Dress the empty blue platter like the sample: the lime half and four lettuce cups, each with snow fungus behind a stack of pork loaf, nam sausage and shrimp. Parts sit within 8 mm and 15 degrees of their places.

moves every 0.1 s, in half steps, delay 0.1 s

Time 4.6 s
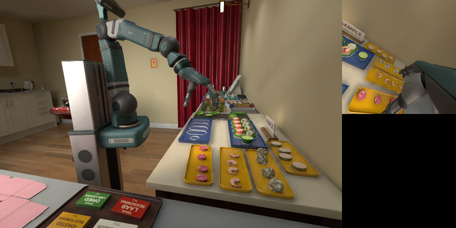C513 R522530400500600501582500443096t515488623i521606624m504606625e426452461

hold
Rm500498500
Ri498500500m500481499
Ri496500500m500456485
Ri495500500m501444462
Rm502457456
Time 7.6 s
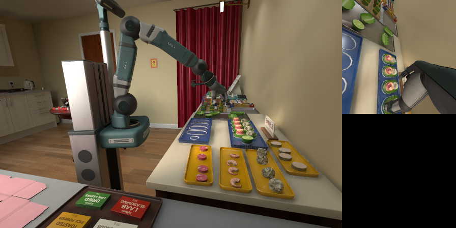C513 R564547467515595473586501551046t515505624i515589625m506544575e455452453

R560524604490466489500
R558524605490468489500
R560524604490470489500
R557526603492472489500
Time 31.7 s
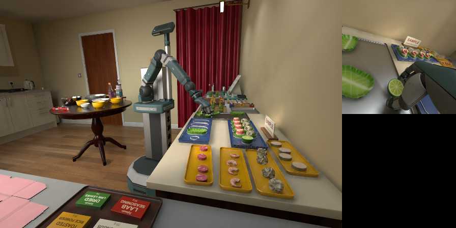C513 R559574535522597513551500414033t515514625i515580626m506544574e479467594

Rt500503500i500495500
Rt500503500i500494500
Rt500504500i500497500
Rt500503499i500496499m500500499
Rm500500497
Rt500504499i500494499
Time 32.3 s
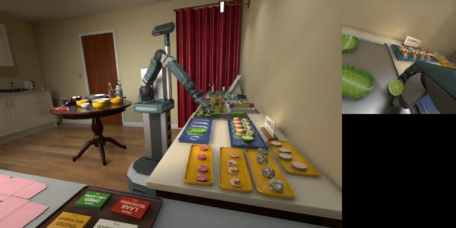C513 R559574535522597513551500414026t515518624i515575626m506544574e479467594

Rt500505500m500500497
Rm500500497
Rm500500497
R500496500
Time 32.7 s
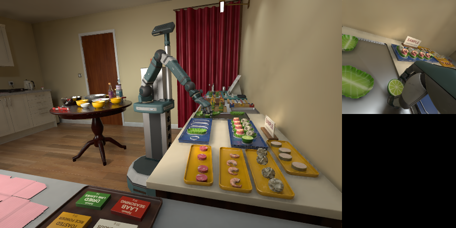C513 R559574535522597513551500414026t515518624i515574625m506544570e479467594

R500484500
R500472500
R498476500
hold
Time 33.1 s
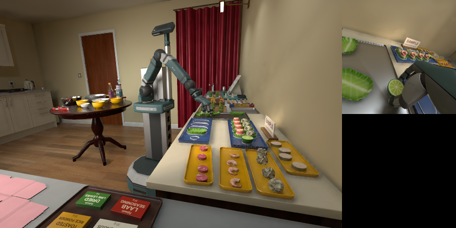C513 R559571535522597513551500414026t515518625i515574625m506544569e478466595

hold
hold
R496484488500502500500
R490468471500506500500
R478462445500510500500
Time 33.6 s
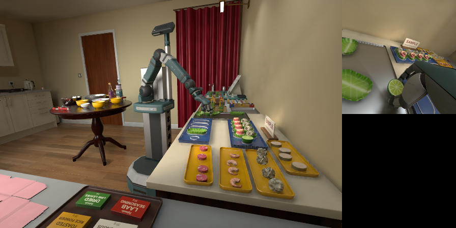C513 R559569534522597513550500414026t515518625i515574625m506544569e477465596

R467468424500514500500
R460474409500518500500
R457480401500518500500
R457484397500518500500
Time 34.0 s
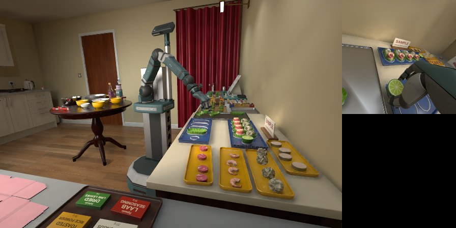C513 R553563520523597511542500409026t515518625i515574625m506544569e474465592

R456486395500518500500
R454488395498516500500
R452492396498516500500
R454494395498516500500
